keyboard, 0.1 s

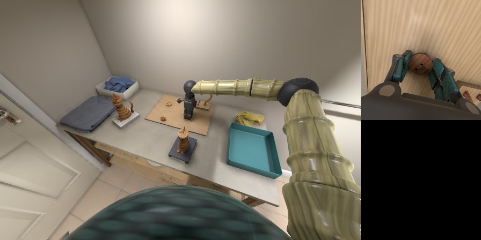R 62 627 651, 0 100 0, 35 0 94, 53. Base. Head 4 46. Camera 656, 0 72 69, 100 0 0

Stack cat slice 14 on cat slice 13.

> r3 x10
